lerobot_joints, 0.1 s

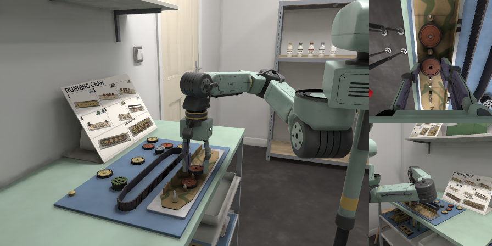R joints 70 100 -73 135 -71 95 -23, 547 -1 53, 0 0 -100, 100 1 0, 47. Torso joints 618. Base. Camera 302 706 417, 35 -89 -29, -93 -37 -1
{"j1.pos": 69.6, "j2.pos": 99.8, "j3.pos": -73.2, "j4.pos": 135.1, "j5.pos": -71.1, "j6.pos": 94.6, "j7.pos": -22.7, "grip.pos": 39, "t1.pos": 618.1, "forward.pos": 0.0, "left.pos": 0.0, "turn_left.pos": 0.0}

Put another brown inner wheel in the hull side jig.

{"j1.pos": 69.6, "j2.pos": 99.3, "j3.pos": -74.4, "j4.pos": 135.6, "j5.pos": -72.4, "j6.pos": 94.0, "j7.pos": -22.6, "grip.pos": 32, "t1.pos": 618.1, "forward.pos": -0.1, "left.pos": 0.0, "turn_left.pos": 0.0}
